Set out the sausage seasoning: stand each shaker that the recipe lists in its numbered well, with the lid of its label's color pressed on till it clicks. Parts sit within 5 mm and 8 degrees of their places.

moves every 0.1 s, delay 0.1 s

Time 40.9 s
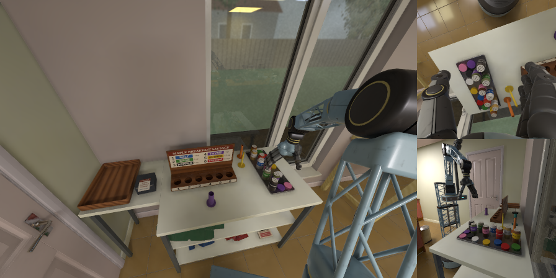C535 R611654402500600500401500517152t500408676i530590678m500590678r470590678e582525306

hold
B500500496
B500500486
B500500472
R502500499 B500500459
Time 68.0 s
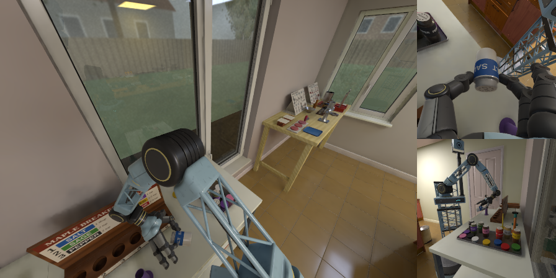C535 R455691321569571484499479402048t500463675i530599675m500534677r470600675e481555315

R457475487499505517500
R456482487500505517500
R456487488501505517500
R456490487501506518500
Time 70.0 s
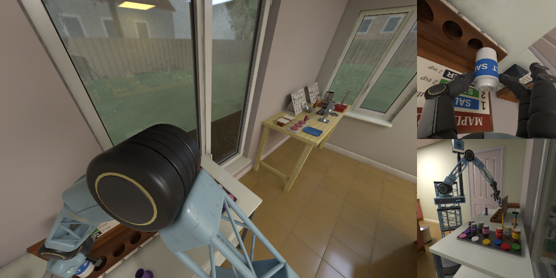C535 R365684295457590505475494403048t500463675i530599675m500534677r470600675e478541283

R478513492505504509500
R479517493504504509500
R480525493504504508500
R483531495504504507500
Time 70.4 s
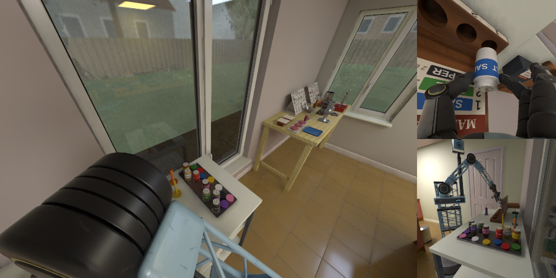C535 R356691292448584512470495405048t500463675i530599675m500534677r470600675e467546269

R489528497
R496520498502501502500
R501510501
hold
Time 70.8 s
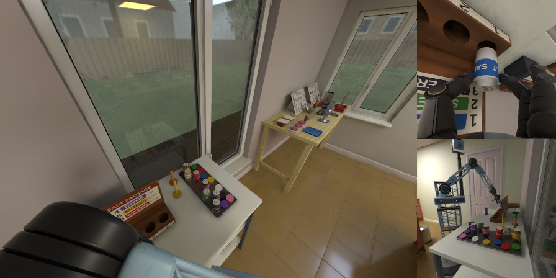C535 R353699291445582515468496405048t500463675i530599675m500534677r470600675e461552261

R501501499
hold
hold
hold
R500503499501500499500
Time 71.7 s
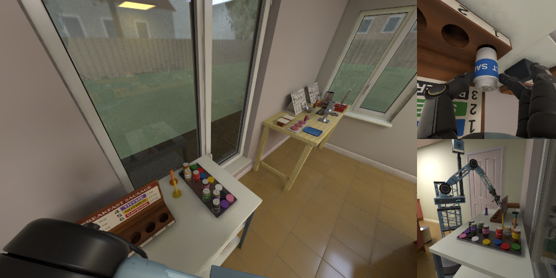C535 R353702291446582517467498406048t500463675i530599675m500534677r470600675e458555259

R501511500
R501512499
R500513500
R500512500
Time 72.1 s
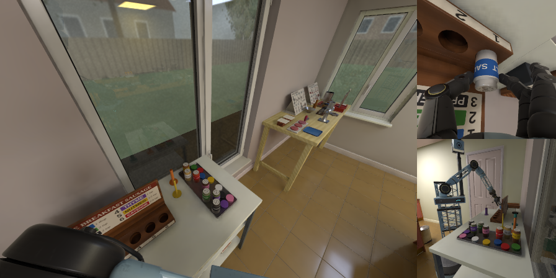C535 R353707291446583517467498406048t500463675i530599675m500534677r470600675e456557258

R501510500
R501505500
hold
hold
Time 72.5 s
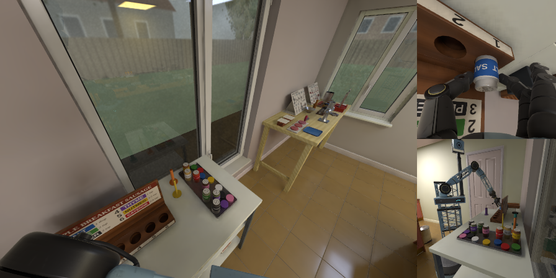C535 R353710291446582517467498405048t500463675i530599675m500534677r470600675e454560257

R500502500t500519495m500472492
Rt500506499m500490498
Rt500499500m500500501
Rm500501500
Rt500499500
hold
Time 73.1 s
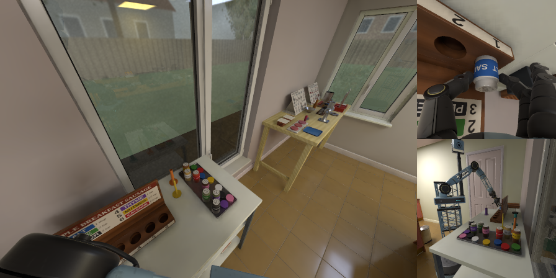C535 R353711291446582517467498405053t500461675i530599675m500536678r470600675e454560257

Rt500497500m500502500
R501497500t500497500m500503500
R501489500t500497500
R504478500t500499500i500507496m500502500r500507496
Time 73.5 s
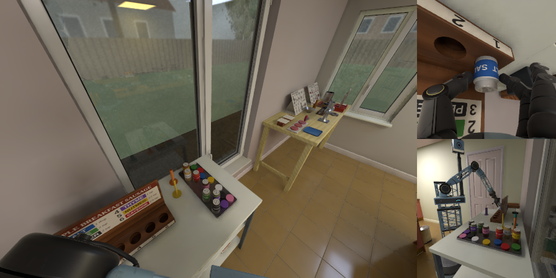C535 R353710291446582517467498406057t500458675i530599675m500538678r470600675e454560257

R512468503500500499500i500514491r500514491
R524466508i500515491m500501500r500514491
R535476517499501498500i500514490r500513491
R544490524499501497500i500513490r500512490
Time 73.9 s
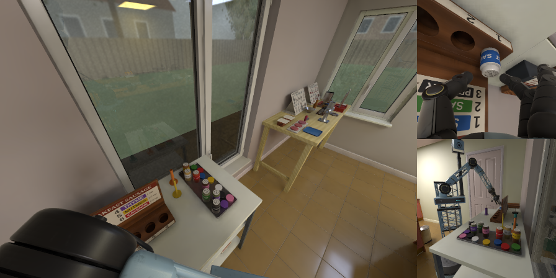C535 R359698293446583517467498406059t500458675i530613667m500540678r470613667e462551259

R547498529498501496500i500510492r500510492
R547499531498501496500
R547499532498501497500i500503497
R546500531499501497500
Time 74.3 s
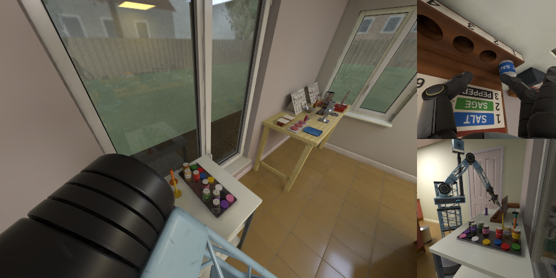C535 R381697306451586516466497406059t500458675i530624658m500540678r470624657e474541274

R545500531499501497500
R545500532499501496500i500504497
R546500533498501496500
R544500533498501497500i500503497r500501499
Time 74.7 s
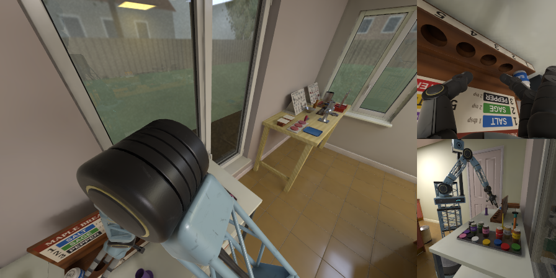C535 R398697318454588516464498407059t500458675i530623658m500540678r470624658e482537283

R542500532498501497500
R539500529498501497500
R537499528499501497500
R536499528499501497500
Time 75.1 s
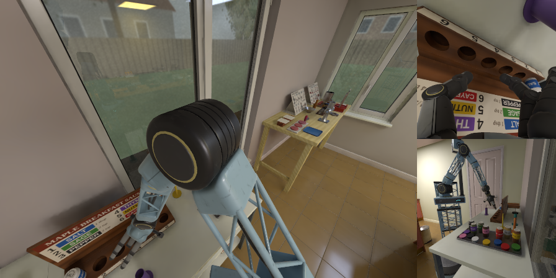C535 R417697332459590514463497407059t500458675i530625657m500540678r470624658e498534300

R535500527499501497500
R534500527499501498500
R534500527499501498500
R535500527498501498500e534501526
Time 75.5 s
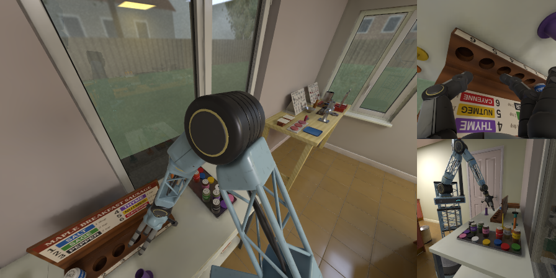C535 R431697343462591514462498408059t500458675i530625657m500540678r470624658e511533311

R536500529498501497500e534502524
R541500533498501497500e537502524
R544499536498501497500e539502523
R543500534499501497500e538503520
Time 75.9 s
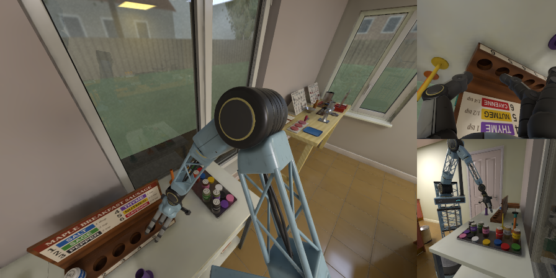C535 R447697356465593512460497408059t500458675i530625657m500540678r470624658e525534320

R541500533499501497500e539505519
R542500534499501497500
R544499535498502497500
R543500535498502497500
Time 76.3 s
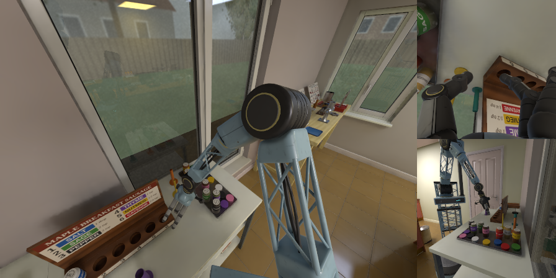C535 R465696370470595511459497409059t500458675i530625657m500540678r470624658e542536328

R543500535499501497500
R543501535499501497500
R543501534499501497500
R541504534499501497500
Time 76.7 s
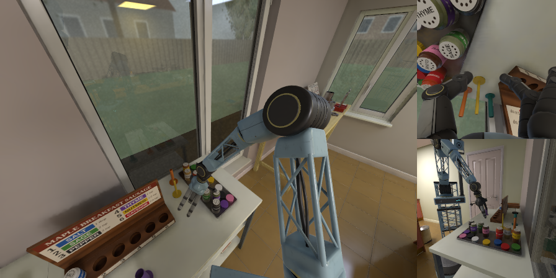C535 R483697385474596509457497410059t500458675i530625657m500540678r470624658e557539333

R537508530499501497500
R530511524499501498500
R519513515
R509511507
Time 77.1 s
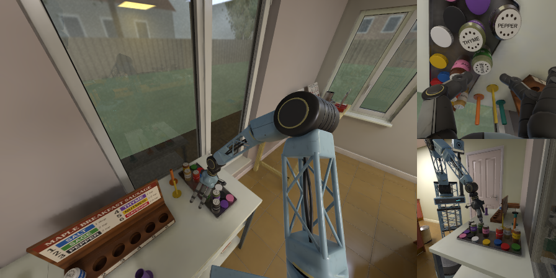C535 R496701395476597508456496410059t500458675i530625657m500540678r470624658e565545338

R502506502
hold
hold
hold
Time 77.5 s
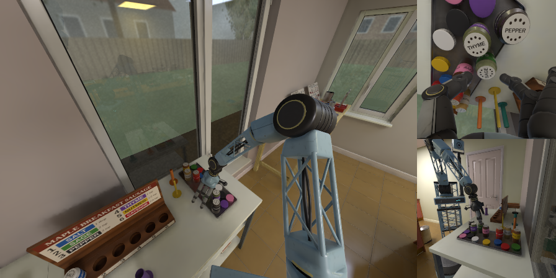C535 R496702395476597508456497410059t500458675i530625657m500540678r470624658e565546339

hold
R500508500
R500516500
R500518500
R500514500
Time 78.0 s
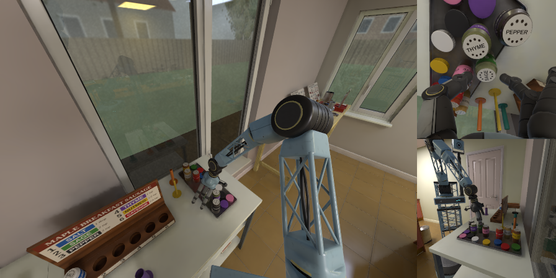C535 R496706395477597508456497410059t500458675i530625657m500540678r470624658e564547341

R501508499e492503504
Re494500501
R499500500
hold
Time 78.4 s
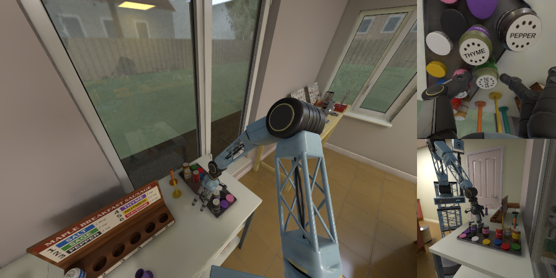C535 R496710395477597508456497410059t500458675i530625657m500540678r470624658e562549343

Rt500501500m500499500
Rt500504500m500496500
R500501500
Rt500504500m500496500
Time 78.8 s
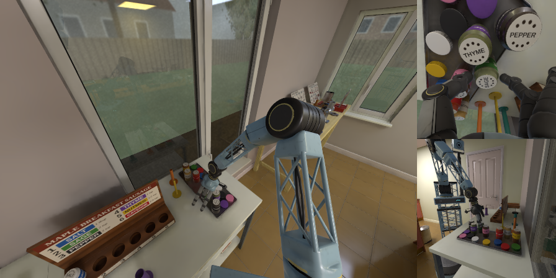C535 R496710395477597508456497410057t500459675i530625657m500539678r470624658e562549343

Rt500504500m500496500
Rt500502500i500499501m500495499r500501499
Rt500509498i500494505m500484496r500498502
R500498500t500516496i500493506m500474492r500494505
R500490499t500519495i500493506m500472491r500491507
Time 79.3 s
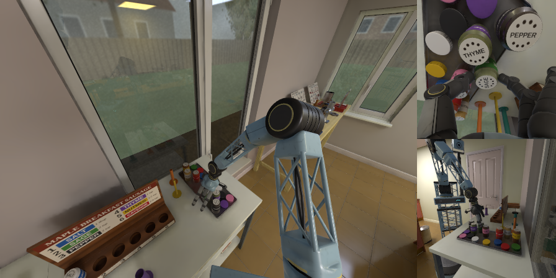C535 R496710395477597508456497410049t500462675i530621660m500534677r470621660e562549343

R497479498t500520495i500492506m500472491r500491507
R490467493t500520495i500492506r500492506
R481460486499499500500i500492506r500492505
R471462479499498500500i500492505r500492505
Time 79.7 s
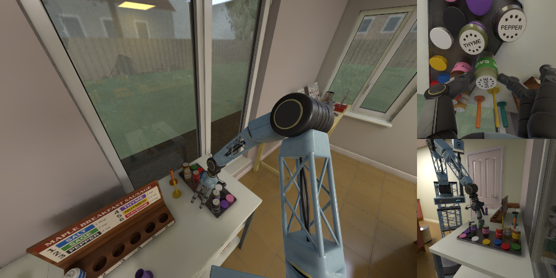C535 R493700393476597508456497410048t500462675i530613666m500534677r470612667e562545338

R463470474500497500500i500492505r500493504
R457479470500497500500i500492505r500493504
R454486469500497500500i500492504r500493504
R454492467500497500500
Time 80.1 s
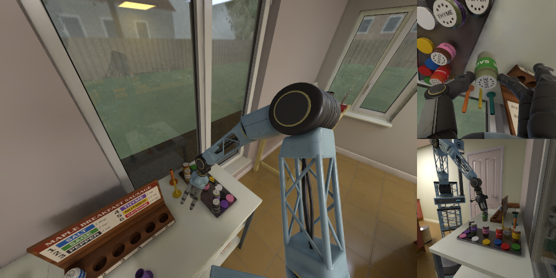C535 R478689382476597507459497409048t500463675i530604672m500534677r470603673e556536329

R454495467500497500500
R453497467499497500500i500495502r500498501
R453499467499497500500
R454500468500497501500
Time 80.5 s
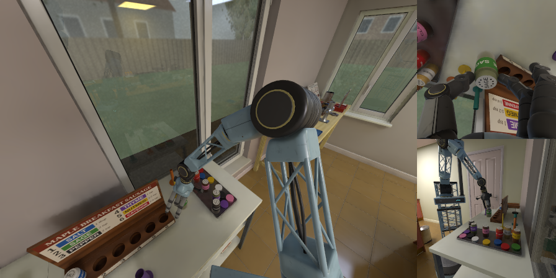C535 R456687367477597506464497407048t500463675i530596676m500534677r470599675e539534324

R454500467500496501500
R454499467500496500500
R454499467500497500500
R453500467500497501500e464502486
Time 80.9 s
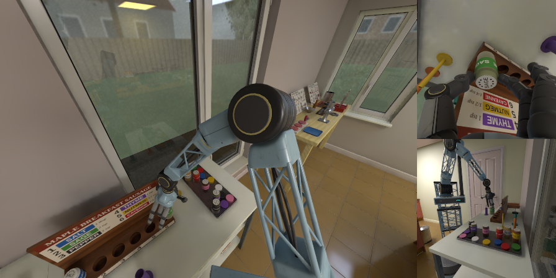C535 R439687355476597505468497405048t500463675i530595676m500534677r470599675e529534322

R453500467500497501500e465503486
R454499466500497500500e466505488
R454499467500497500500
R454499467500497501500
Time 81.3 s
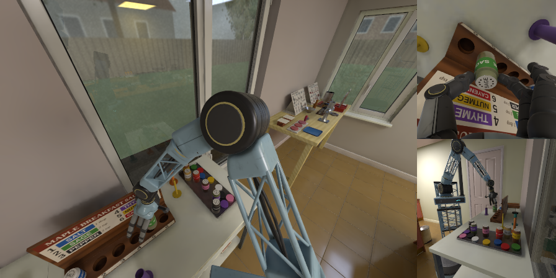C535 R417687339476597504472497404048t500463675i530595676m500534677r470599675e511536316

R453499467500497501500
R454499467501496501500
R454500467501496500500
R454500467500497500500
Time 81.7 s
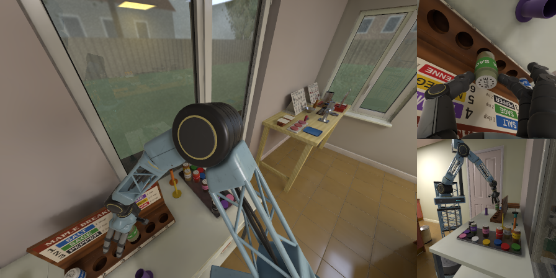C535 R397687326475597503477497403048t500463675i530595676m500534677r470599675e497540311

R453500467500497501500
R454502468500497501500
R455506468500497501500
R459512471500497501500
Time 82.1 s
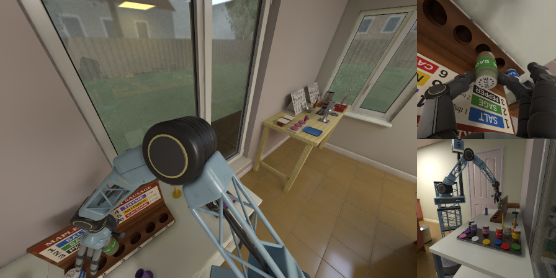C535 R380688314475597502481497402048t500463675i530595676m500534677r470599675e487545308

R466518475
R479519484500499501500
R490516492
R498509499
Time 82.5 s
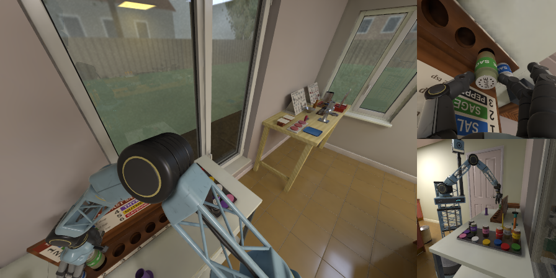C535 R368695305475597501483497401048t500463675i530595676m500534677r470599675e475554304

hold
hold
hold
hold
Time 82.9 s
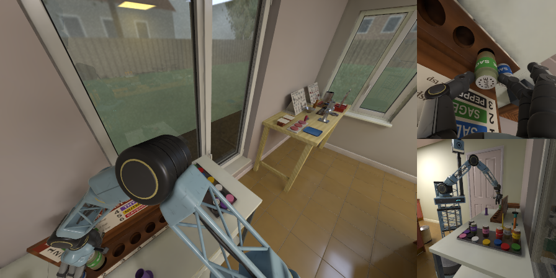C535 R367697305474597501483497401048t500463675i530595676m500534677r470599675e473555304

hold
R500505499
R500511499501500499500
R500513499
R500512499
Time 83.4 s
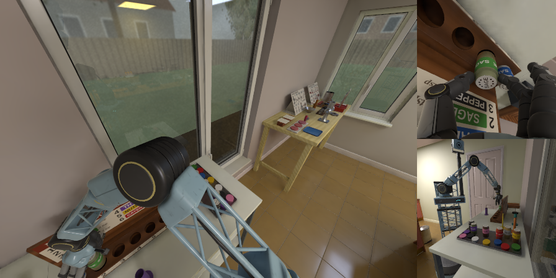C535 R367700305475597502483498401048t500463675i530595676m500534677r470599675e471557303

R501513500
R501514501
R500513500
R501511500
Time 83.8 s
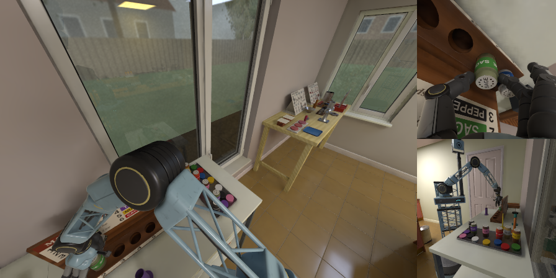C535 R367706305475597502483498401048t500463675i530595676m500534677r470599675e469560304

R501506499
hold
hold
hold
R501501500t500515497m500479495r500499500
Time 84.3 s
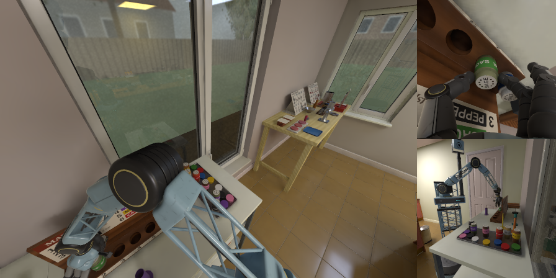C535 R367708305475597502483498401050t500462675i530595676m500535677r470597675e468561304

R501502500t500505499m500493499
Rt500499500m500500501r500501500
Rm500501500r500501500
Rt500499500
Rt500499500m500500499
Rt500497500m500502500
Rt500497500
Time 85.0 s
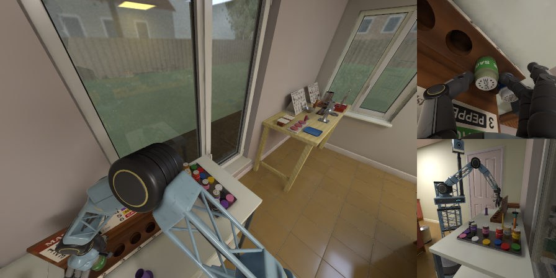C535 R367708305475597502483498401055t500459675i530595676m500537677r470599675e468561304

R501495500t500497500m500502500
R504486499t500499500i500511494m500502500r500510494
R513477501500501500500i500517491m500502500r500515491
R526472505500503500500i500517490r500515490
R538475512500504500500t500499500i500516490r500514490
